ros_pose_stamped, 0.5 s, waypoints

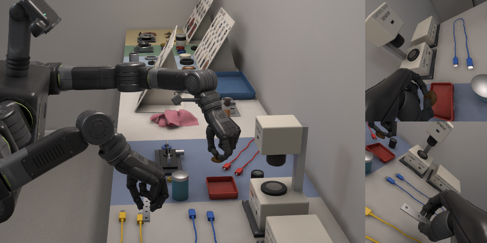R 405 -455 127, -1 0 -100, 100 -3 -1, 10, tips 15 34 124, 23 59 125, 6 59 125, -10 38 58, -22 41 51. L 616 -178 96, -1 0 -100, -53 85 1, 0, tips 18 -34 106, 20 -55 108, 7 -45 63, -10 -43 56, -22 -42 51. Base. Camera 381 -1491 733, 9 93 -37, 99 -10 0
right_pose: {position: {x: 0.4047, y: -0.4555, z: 0.1266}, orientation: {x: -0.717, y: -0.697, z: 0.003, w: 0.002}}
right_gripper: {position: 0.0103}
right_thumb: {thumb_x: 0.0155, thumb_y: 0.0336, thumb_z: 0.1243}
right_index: {index_x: 0.0232, index_y: 0.0591, index_z: 0.1253}
right_middle: {middle_x: 0.0060, middle_y: 0.0588, middle_z: 0.1252}
right_ring: {ring_x: -0.0097, ring_y: 0.0378, ring_z: 0.0584}
right_little: {little_x: -0.0217, little_y: 0.0414, little_z: 0.0510}
left_pose: {position: {x: 0.6164, y: -0.1785, z: 0.0958}, orientation: {x: 0.276, y: -0.961, z: -0.003, w: 0.003}}
left_gripper: {position: 0.0004}
left_thumb: {thumb_x: 0.0179, thumb_y: -0.0342, thumb_z: 0.1063}
left_index: {index_x: 0.0201, index_y: -0.0546, index_z: 0.1081}
left_middle: {middle_x: 0.0065, middle_y: -0.0446, middle_z: 0.0629}
left_ring: {ring_x: -0.0098, ring_y: -0.0435, ring_z: 0.0560}
left_little: {little_x: -0.0217, little_y: -0.0419, little_z: 0.0510}
base: {forward: 0.0000, left: 0.0000, turn_left: 0.000}

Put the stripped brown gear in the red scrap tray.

right_pose: {position: {x: 0.4050, y: -0.4554, z: 0.1270}, orientation: {x: -0.716, y: -0.698, z: 0.002, w: 0.002}}
right_gripper: {position: 0.0000}
right_thumb: {thumb_x: 0.0172, thumb_y: 0.0562, thumb_z: 0.1155}
right_index: {index_x: 0.0216, index_y: 0.0490, index_z: 0.1218}
right_middle: {middle_x: 0.0054, middle_y: 0.0472, middle_z: 0.1196}
right_ring: {ring_x: -0.0098, ring_y: 0.0378, ring_z: 0.0584}
right_little: {little_x: -0.0210, little_y: 0.0406, little_z: 0.0514}
left_pose: {position: {x: 0.6294, y: -0.1944, z: 0.0568}, orientation: {x: 0.259, y: -0.966, z: -0.002, w: 0.001}}
left_gripper: {position: 0.0000}
left_thumb: {thumb_x: 0.0179, thumb_y: -0.0382, thumb_z: 0.1043}
left_index: {index_x: 0.0201, index_y: -0.0486, index_z: 0.1041}
left_middle: {middle_x: 0.0065, middle_y: -0.0447, middle_z: 0.0628}
left_ring: {ring_x: -0.0099, ring_y: -0.0437, ring_z: 0.0556}
left_little: {little_x: -0.0213, little_y: -0.0416, little_z: 0.0515}
